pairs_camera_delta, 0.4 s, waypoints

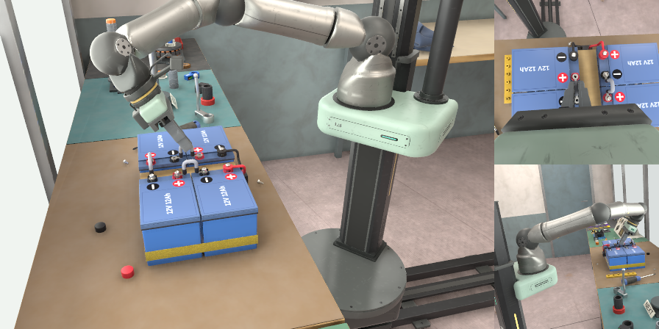R -127 -43 890, 53 71 46, 23 40 -89, 6. Camera 1312, -1 -87 -50

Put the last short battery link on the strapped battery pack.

position x=+0 y=+1 z=+0 rotation rx=-0.1 ry=+0.0 rz=+0.1 grip=+13
